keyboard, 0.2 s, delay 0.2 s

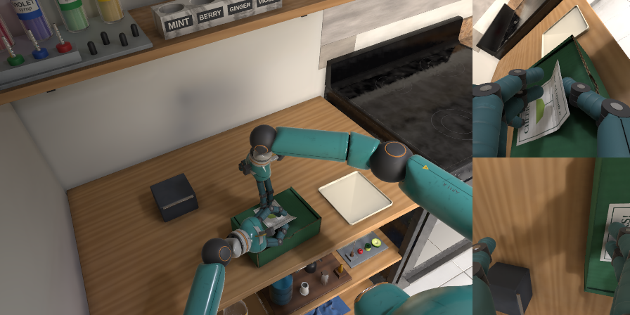R -12 809 740, -14 96 22, 48 27 -84, 126, tips 0 -73 146, 12 71 147, -12 71 147. L 60 814 607, 71 34 62, 27 68 -68, 17, tips 0 18 146, 12 -16 146, -12 -16 147. Base. Camera 1799, -6 68 73, 100 8 0

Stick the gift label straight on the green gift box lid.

R> d2 f6 s3 L> x1
